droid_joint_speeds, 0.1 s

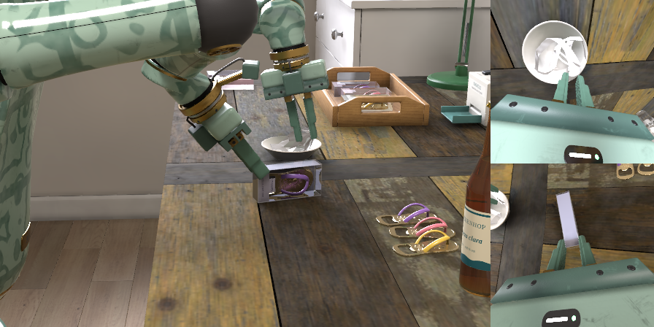R joints 118 -2 -109 109 -150 88 80, 497 98 815, 58 17 -80, 27 -96 -1, 25. L joints 93 56 -75 99 -130 98 91, 597 295 812, 20 -11 -97, 96 -17 21, 15. Torso joints 165. Camera 423 -1090 1196, 5 95 -30, 100 -5 -1

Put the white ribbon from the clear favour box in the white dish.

[0.00, 0.00, 0.00, 0.00, 0.00, 0.00, 0.00, 0.83, 0.08, -0.02, 0.00, 0.02, 0.00, 0.09, 0.01, 0.81, 0.000]
